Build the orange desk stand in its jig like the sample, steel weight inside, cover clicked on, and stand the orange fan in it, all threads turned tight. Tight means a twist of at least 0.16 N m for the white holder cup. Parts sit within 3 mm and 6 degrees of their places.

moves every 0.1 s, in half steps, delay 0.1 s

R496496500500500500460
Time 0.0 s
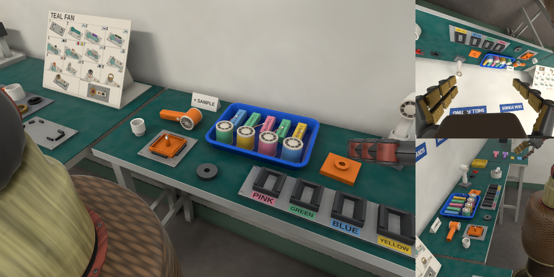C539 R558551305506562579400498509132e482437279

R490502506498496496460
R481512519492488492460
R465526535486478486500
R453538551479468481500
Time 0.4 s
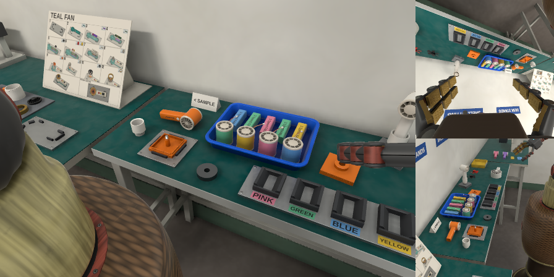C539 R554554309503566575400504500131e480436282

R446546564477460479460
R442550568477454477460
R442550566477452477460
R444548564477452477467
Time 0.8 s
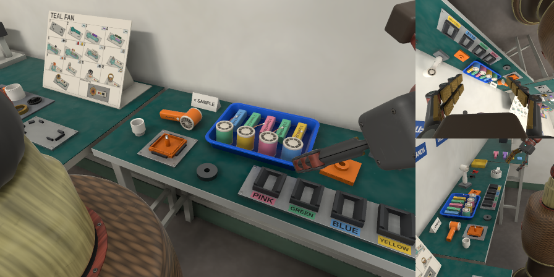C539 R543566324492578562408518466099e476435290

R446546564479450477500
R448546563481450479500
R452546563483450478500
R454544565485450478500
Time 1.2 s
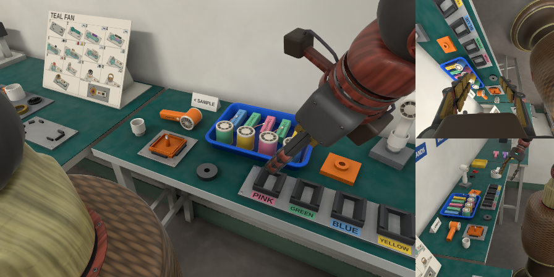C539 R532577338486588545431524431076e474436298

R452544565485450480500
R452542563485448480500
R450544561485448480500
R448544559485448480500
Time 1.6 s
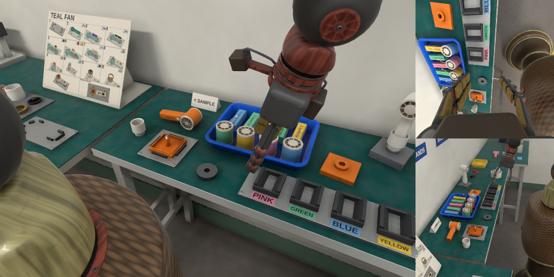C539 R522587352485595528467521408076e474438307

R446544558488448482500
R444542556488448482500
R441544554488448482500
R439544552488448482500
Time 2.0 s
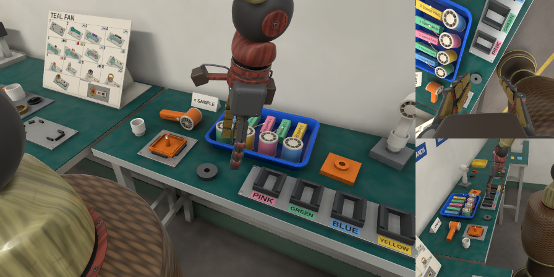C539 R510598365490599511509512401076e474441319

R443546550488450484500
R447550545490452486500
R461548533494464490500
R478540517498480494500
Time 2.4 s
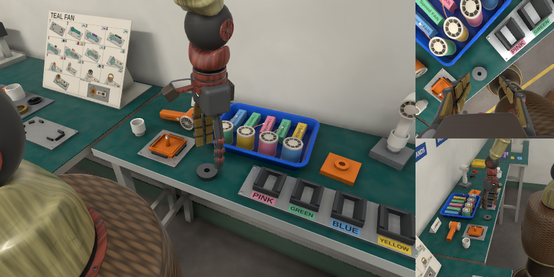C539 R499609375499600500542501409076e473446334

R492526504500492498500
hold
hold
hold
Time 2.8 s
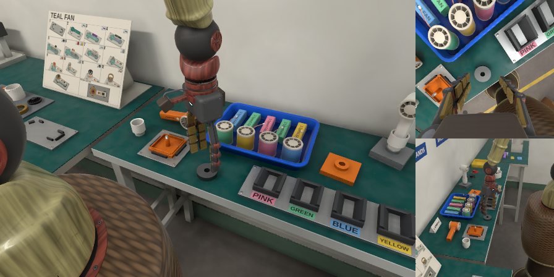C539 R498612376500600500546500411076e473448337

R500498498
hold
hold
R500496496
R500494496
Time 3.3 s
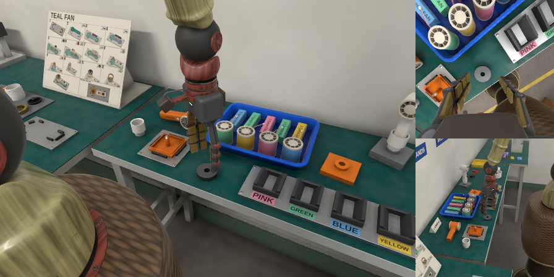C539 R497613376500600500546500411076e473448337

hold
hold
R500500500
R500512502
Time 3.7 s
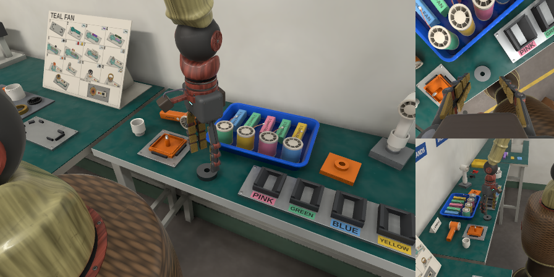C539 R497612376500600500546500411076e473448337

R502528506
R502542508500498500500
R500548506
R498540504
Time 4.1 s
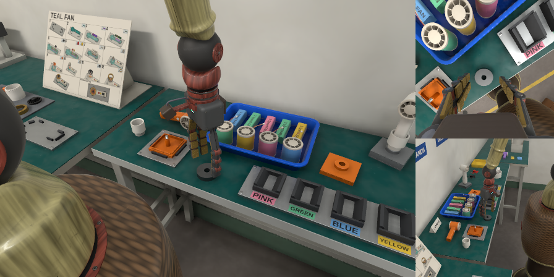C539 R498621377500600500546500411076e477455344

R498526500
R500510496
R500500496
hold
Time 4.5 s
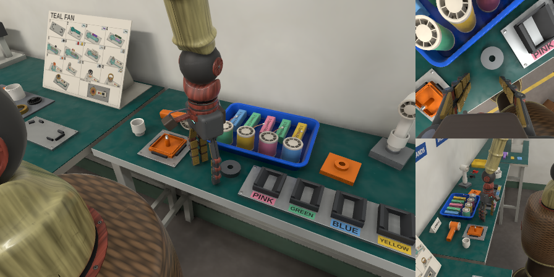C539 R498625378500600500546500411076e478457346

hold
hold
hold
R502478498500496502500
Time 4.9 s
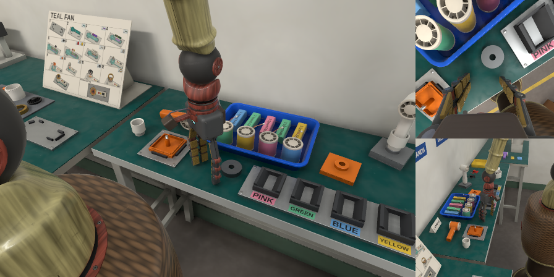C539 R498625378500600500546500411076e478457346

R504462498500490502500
R512466500500474500500
R518484500500456500500
R522494503500446500500
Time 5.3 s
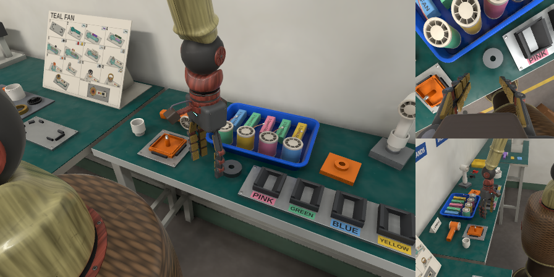C539 R500619378499600500563500422076e478454342

R522500503500444500500
R520500501500446500500
R520500499500446500500
R520498499500446498500
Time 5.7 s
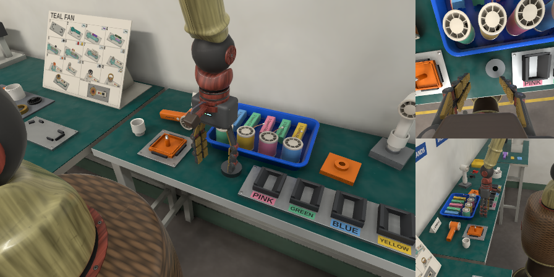C539 R504620379499600500589501454076e480455343

R520498501500446498500
R520500501500444500500
R522500501500444500500
R522500501502446500500
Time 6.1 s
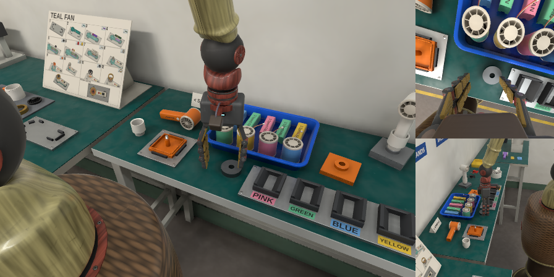C539 R509620379499600500600501494076e483456343

R520500501502448500500
R518504502500450498500
R516508502500456498500
R510514500500472500500
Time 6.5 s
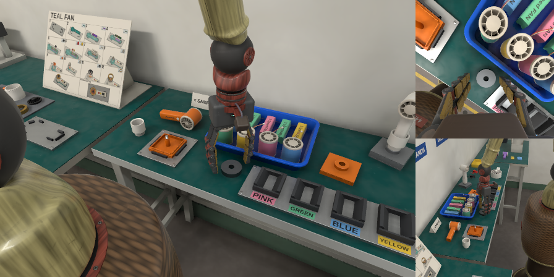C539 R513622380499600500595501531076e486458344

R504518498500488500500
R500512498
hold
hold
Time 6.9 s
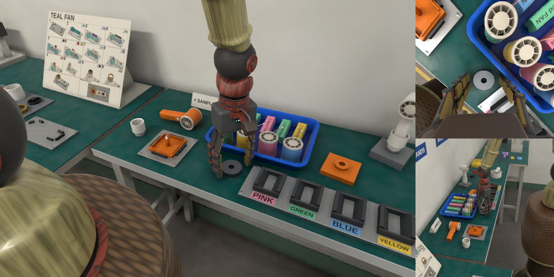C539 R514625380499600500593501536076e487460345

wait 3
R500496498500500500468
hold
hold
R498498498
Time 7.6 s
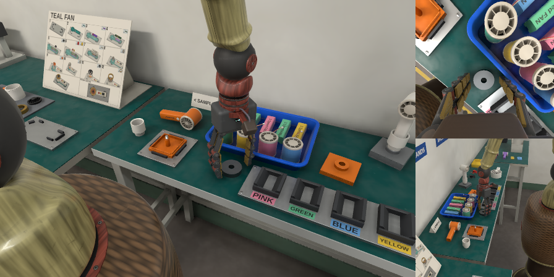C539 R514625380499600500593501536076e487460345

hold
hold
hold
hold
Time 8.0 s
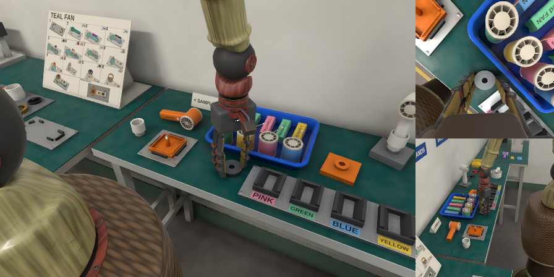C539 R513625380499600500593501536052e487460345

hold
hold
hold
hold
R500476498
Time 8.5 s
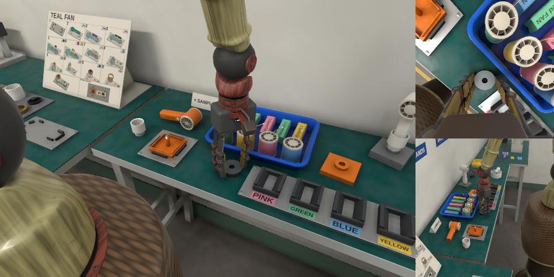C539 R513625380499600500593501536052e487460345

R498452500502498496500
R480424511506496484500
R461408519507496472500
R449414527509494466500
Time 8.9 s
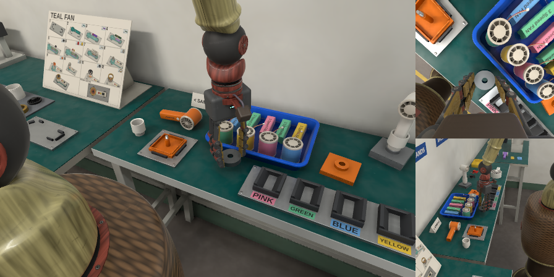C539 R510611382511599503592489538052e474449337

R447432529511494468500
R445446534513492470500e423492450
R427458544513490480500
R409474553510486492500
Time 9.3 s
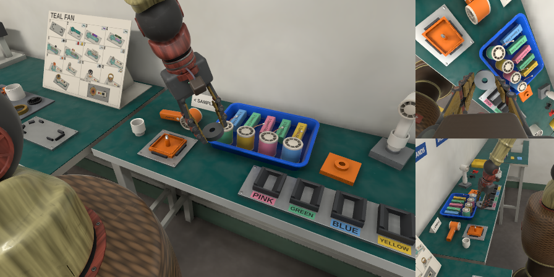C539 R496599390532594513584465542052e456447326

R409494553500486510500e477502521
R415514544491488528500
R425528540485490536500e516500586
R437538534481492537500
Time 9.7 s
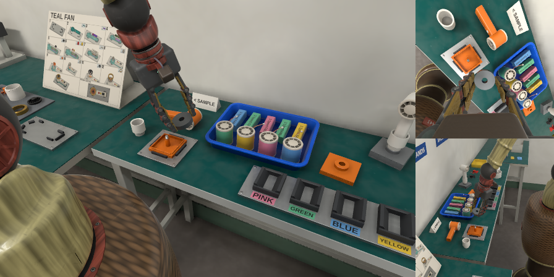C539 R479600399521597512583476550052e453446331

R449538525481494535500
R468536513489496524500
R486530504496498512500
R498516498
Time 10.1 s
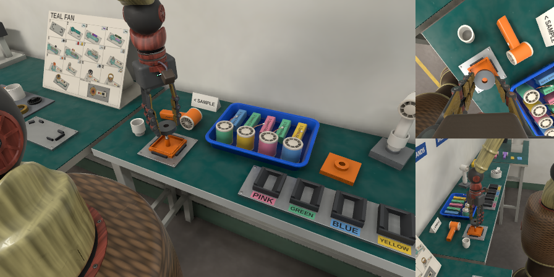C539 R469610405501600500584499555052e457451348

R502502498500502502500
hold
R502496500500500500500
hold
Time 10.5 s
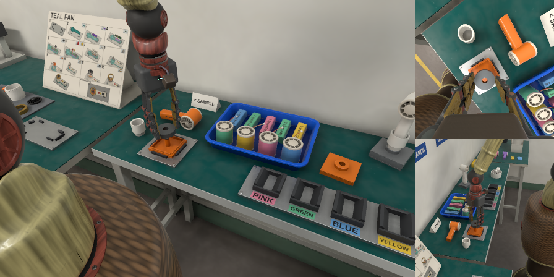C539 R469611405500600500584500554052e458452349

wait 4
R502494496
hold
hold
hold
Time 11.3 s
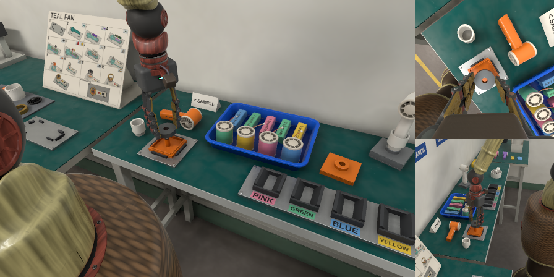C539 R469610405500600500584500554052e458452349

R500498498
R498502496500500502500
R498504496498500502500
R498506496
R500506498
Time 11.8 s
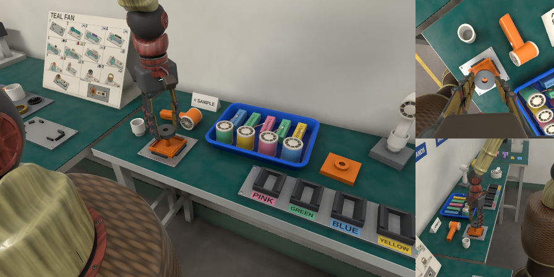C539 R469612404499600499584501554052e458453350

R500508498
R502506498
R500508496
R500508496
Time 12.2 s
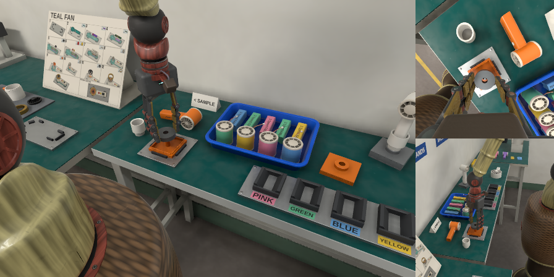C539 R469614405499600499584501554052e458454352

R500508496
R502506498
R502506498
R500506498
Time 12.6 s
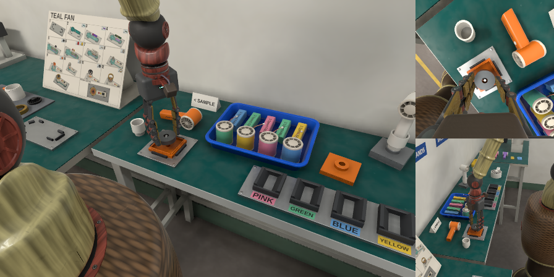C539 R469617404499600499584501554052e459456354

R500506498
R500506498
R502506498
R502508498
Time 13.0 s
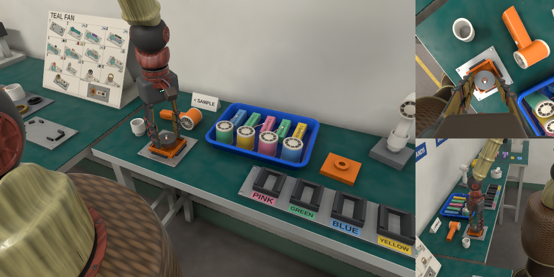C539 R469619404499600499584501554052e459458355

R500508498
R500506498
R500502498
R500500496
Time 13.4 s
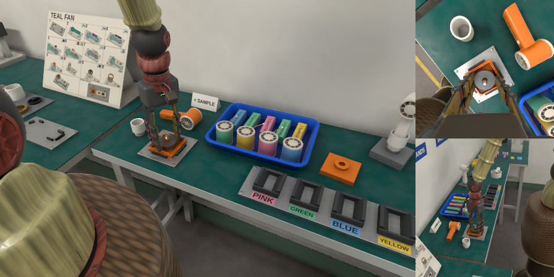C539 R469621405499600499584501554052e459459356

hold
hold
R500496498
hold
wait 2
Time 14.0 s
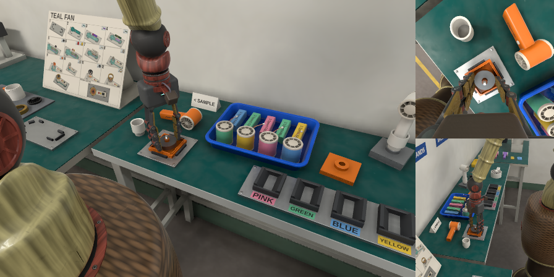C539 R469621405499600499584501554052e459459356

hold
R502500496500502500510
R502502496500502500506
R502502496500502500500
R500502496500502500500
R500502496500504500500
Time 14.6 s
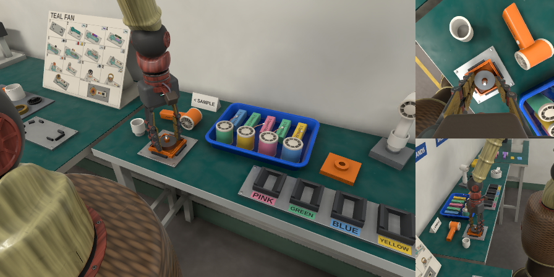C539 R469621405499600500585501553058e459459356

R500496496500502500495
R500480496500498500500
R506456496502496502500
R528430491512506506500
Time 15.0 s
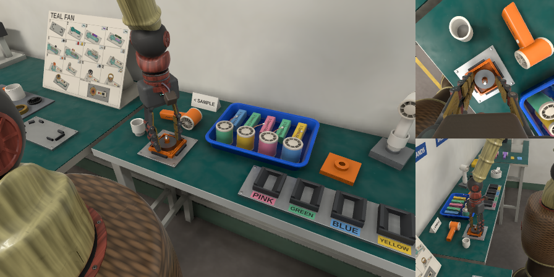C539 R469619404499600500585501553056e459456353

R554416485522516511500
R577414480532526515500
R593420477538530517500
R601430475540532515500
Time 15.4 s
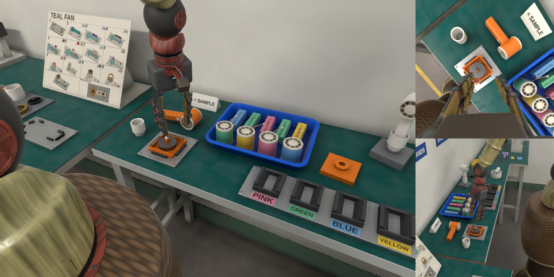C539 R482602401492598519591499541056e464447330

R605436479538534513500
R609446477534534511500
R615454477530534507500
R619466475522534505500
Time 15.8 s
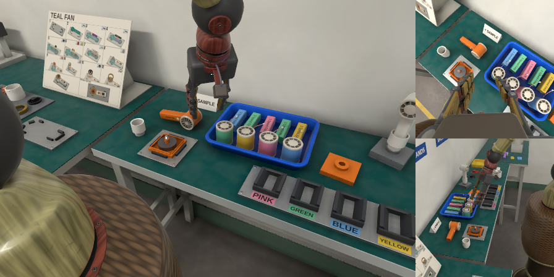C539 R505589397491587548599501517056e465450312

R621478473514534504500
R621492471506534504500
R621504469498534502500
R619518469486532502500
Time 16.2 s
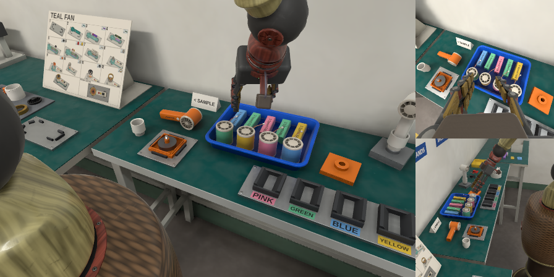C539 R532586391501582557600505492056e473453311

R615530471478530505500
R613544473468526507500e587520548
R609552473462526509500e585540550
R603558473456524509500
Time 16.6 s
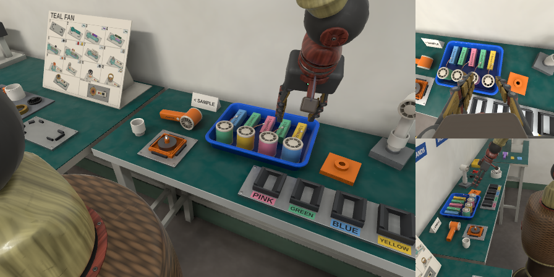C539 R557594384506591541595507471056e491457320

R597562473454522509500
R587564478456520509500
R575564480460518507500
R552554487472512505500
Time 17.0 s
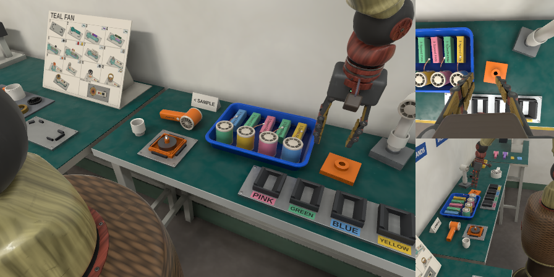C539 R578608378501599510589504455056e511470332

R526542493486506500500
R506522498494502498500
hold
hold
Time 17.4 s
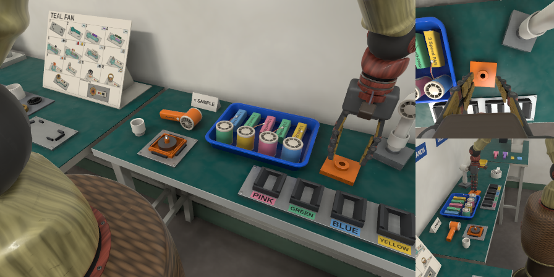C539 R583616377498600501587502451056e516476335

hold
R498500500
hold
hold
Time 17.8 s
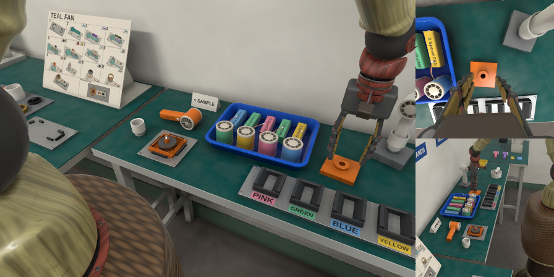C539 R583616377499600500587501451056e516476336

R494496502
hold
hold
hold
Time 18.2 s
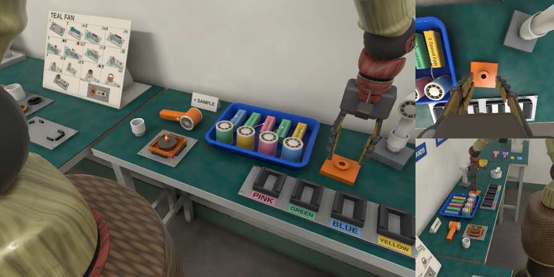C539 R583616377499600500587501451056e516476336

R496514502500498498500
R494528506
R492532504
R496522502
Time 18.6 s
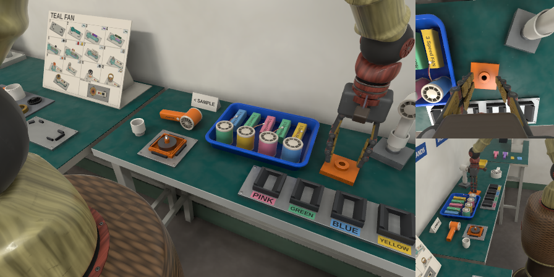C539 R582620378500600500588500452056e517478337

R498510500
R498500498
hold
hold
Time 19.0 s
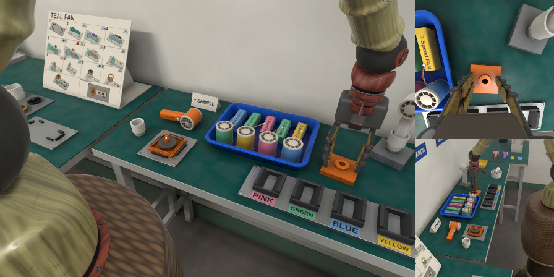C539 R582623378500600500588500452056e518480338

hold
hold
R498496500
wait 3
R498496498500500500467
hold
hold
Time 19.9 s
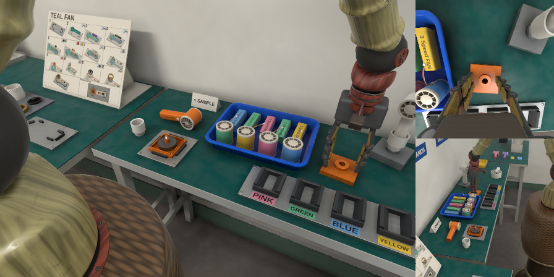C539 R582623378500600500588500452056e518480338

hold
hold
hold
hold
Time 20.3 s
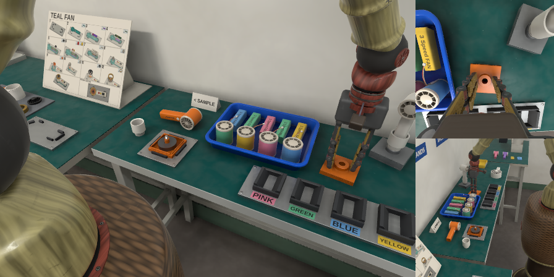C539 R582623378500600500588500452032e518480338

hold
hold
hold
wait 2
R496474500
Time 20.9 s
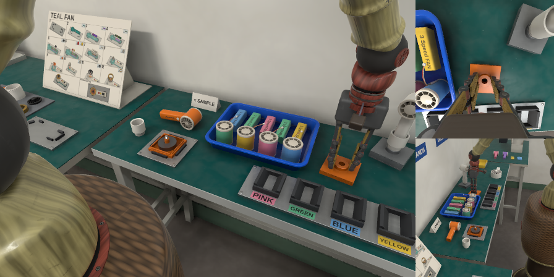C539 R582623378500600500588500452032e518480338

R496450500
R488422502504500498500
R474406503510502498500
R450398511522502493500
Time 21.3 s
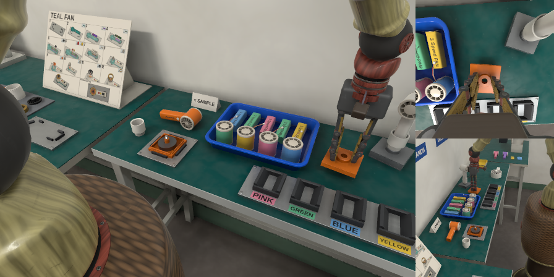C539 R581612379501600502587500452032e511470334

R426406516532502493500
R411418520540502493500
R407426523544502495500
R403436525542500499500
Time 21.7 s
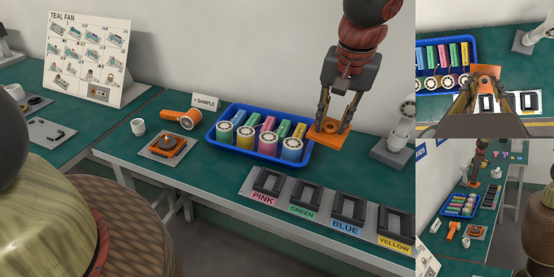C539 R568595382507597523587505451032e496456325

R399444525540498503500
R393452527534496505500
R387460527528496507500
R381472529520494511500
